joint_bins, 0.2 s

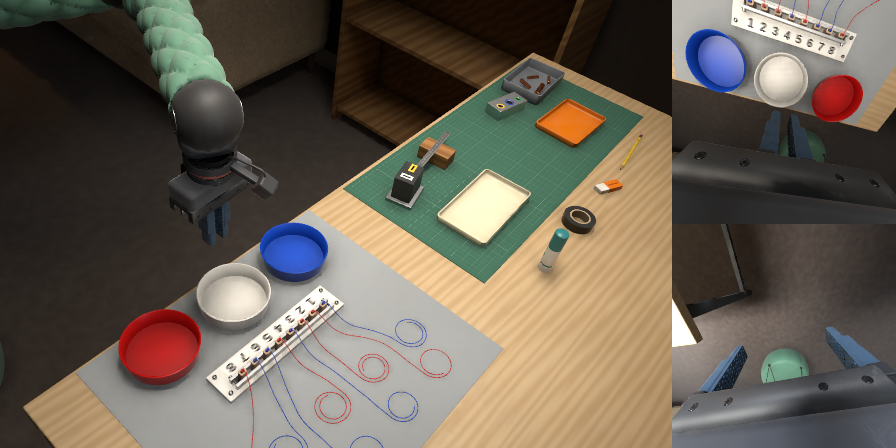R joints 99 39 -87 93 97 -98 54, 831 -179 151, 0 0 -100, 0 -100 0, 110. L joints 109 48 -102 81 102 -94 30, 884 390 163, -1 -1 -100, -4 -100 1, 12. Torso joints 466. Camera 1343 -25 819, -37 60 -71, 80 60 9

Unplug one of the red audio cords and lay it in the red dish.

128 128 128 128 128 128 128 255 122 109 128 103 128 130 117 28 128
